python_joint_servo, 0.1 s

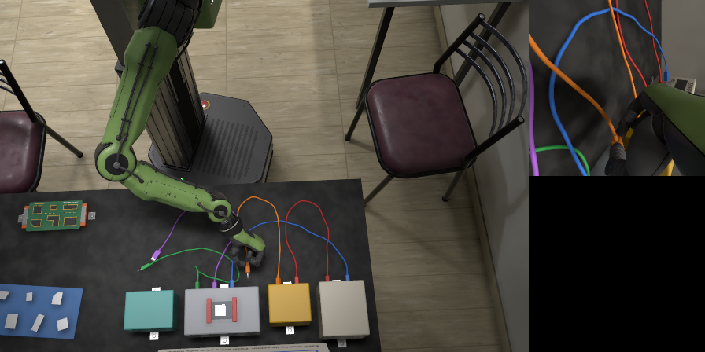R joints -33 59 93 -33 7, 334 -582 46, 4 -75 -66, 92 28 -26, 1, tips 18 36 106, 19 58 108, 6 46 62, -10 43 56. Torso joints 744. Base. Camera 473 -852 1471, -10 36 -93, 97 23 -2
arm.servo_j([-0.572, 1.030, 1.617, -0.568, 0.118])
arm.gripper.move(0.001)
arm.move_thumb(0.018, 0.036, 0.106)
arm.move_index(0.019, 0.058, 0.108)
arm.move_middle(0.006, 0.046, 0.062)
arm.move_ring(-0.010, 0.043, 0.056)
torso.move(0.744)
base.move(0.000, 0.000, 0.000)

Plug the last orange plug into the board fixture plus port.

arm.servo_j([-0.525, 0.991, 1.517, -0.459, 0.097])
arm.gripper.move(0.000)
arm.move_thumb(0.020, 0.044, 0.102)
arm.move_index(0.020, 0.048, 0.103)
arm.move_ring(-0.010, 0.043, 0.055)
base.move(0.000, 0.000, 0.001)
